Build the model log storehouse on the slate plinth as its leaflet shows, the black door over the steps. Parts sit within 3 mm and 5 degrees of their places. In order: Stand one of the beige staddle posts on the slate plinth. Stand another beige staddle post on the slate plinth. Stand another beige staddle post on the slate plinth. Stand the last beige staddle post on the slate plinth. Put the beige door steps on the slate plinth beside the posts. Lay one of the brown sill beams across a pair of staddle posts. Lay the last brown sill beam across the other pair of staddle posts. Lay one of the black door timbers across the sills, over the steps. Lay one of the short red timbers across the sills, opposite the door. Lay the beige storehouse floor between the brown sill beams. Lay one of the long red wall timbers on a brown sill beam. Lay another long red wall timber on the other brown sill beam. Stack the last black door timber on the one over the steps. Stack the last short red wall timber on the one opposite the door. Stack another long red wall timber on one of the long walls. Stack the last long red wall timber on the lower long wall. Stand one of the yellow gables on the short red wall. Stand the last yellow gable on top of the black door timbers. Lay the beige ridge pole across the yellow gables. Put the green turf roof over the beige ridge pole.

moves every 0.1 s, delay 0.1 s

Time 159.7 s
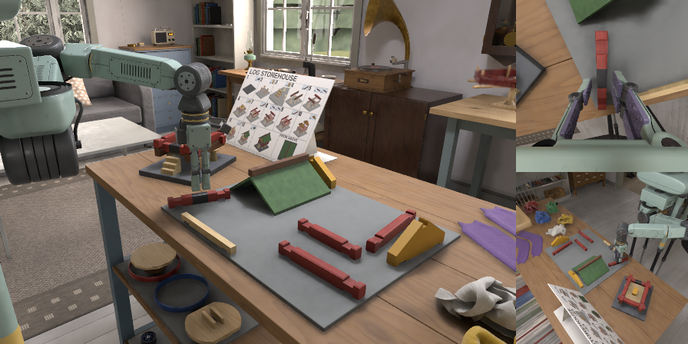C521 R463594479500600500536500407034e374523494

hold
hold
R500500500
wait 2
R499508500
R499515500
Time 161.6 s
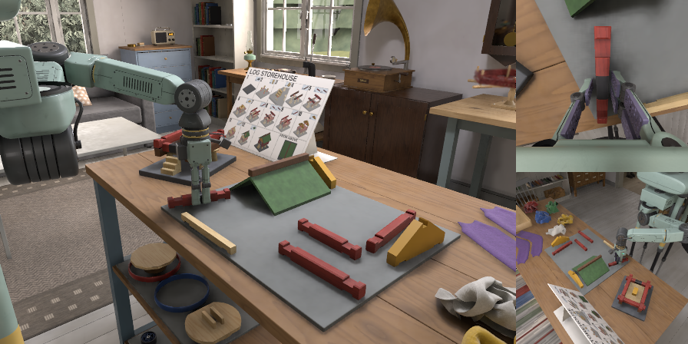C521 R463604479500600500537500407026e375527495

hold
hold
hold
hold
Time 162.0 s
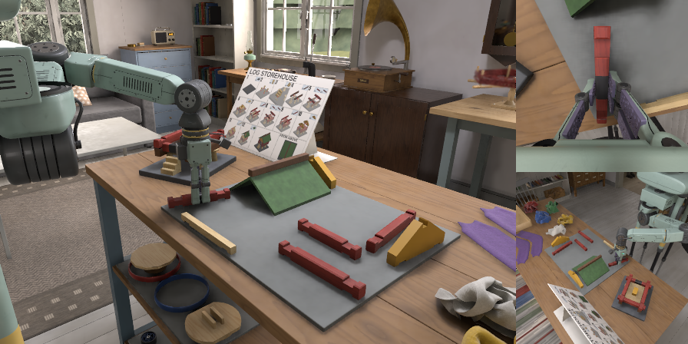C521 R463604479500600500537500407019e375527495

R500498500
R500490500
R500482500
R500479500
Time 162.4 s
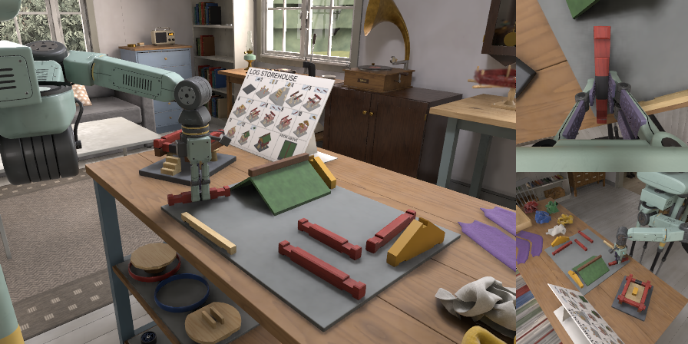C521 R463601479500600500537500407019e375527495

R500481500500500500500
R500486500
R500491500
R500495500
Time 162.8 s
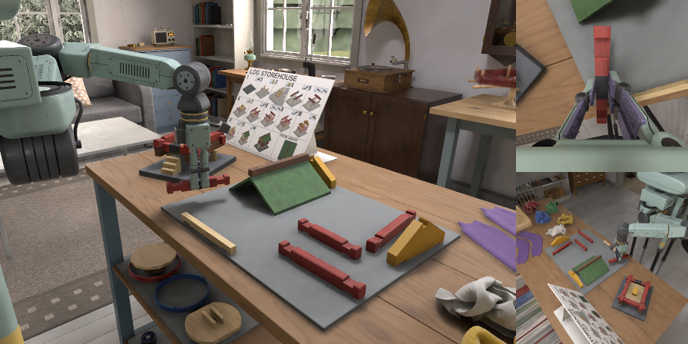C521 R463593479500600500536500407019e374523493

hold
R500499500
hold
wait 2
R497496508500504500500
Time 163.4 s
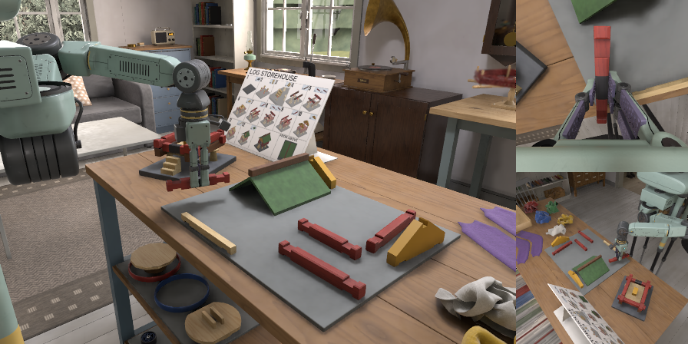C521 R463592479500600500537500407019e374522493

R492492518500508500500
R487487529500512500500
R484483537500516500500
R482480542500519500500
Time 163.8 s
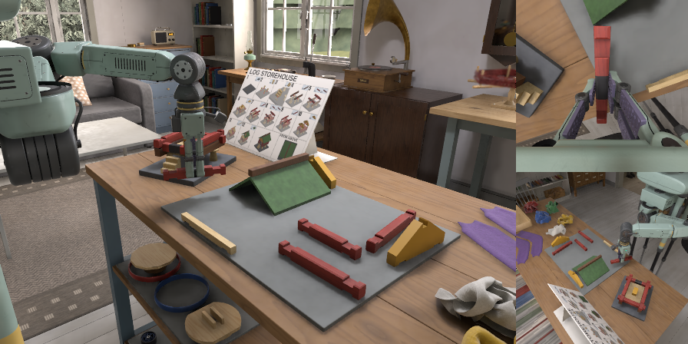C521 R459588488500600500523500403019e369524491

R481480544501519500500
R481480544501519500500
R481481545501520501500
R480483546501520501500
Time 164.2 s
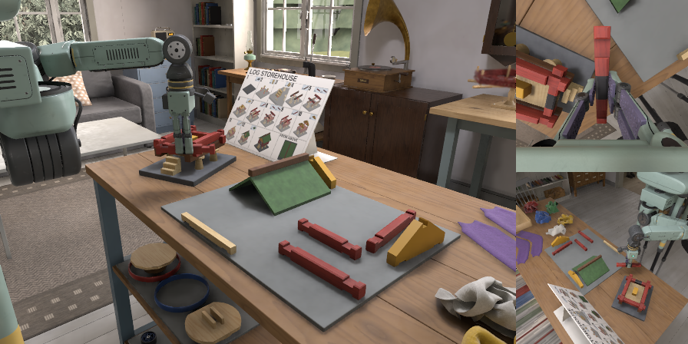C521 R450579508501600499493499400019e362527489

R480486545501520500500
R482492541501518500500
R485496536501516500500
R489500527501512501500
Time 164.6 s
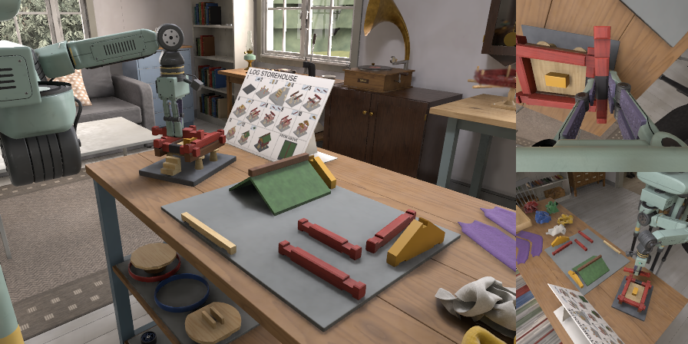C521 R442574527501600500465500406019e361530489

R493503518501508501500
R496505510501505500500
R498506505500502500500
R499505502
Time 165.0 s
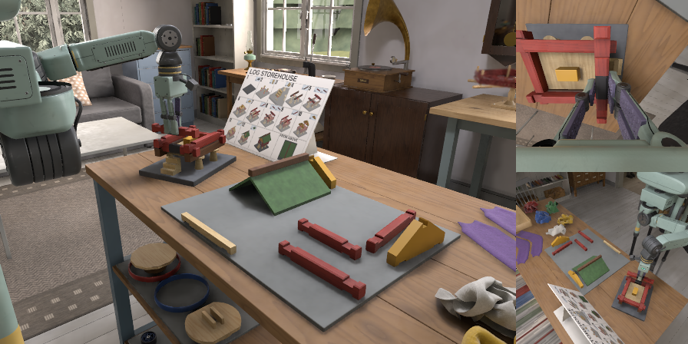C521 R439575533500600500455500411019e361532490

hold
hold
hold
hold
R502505499
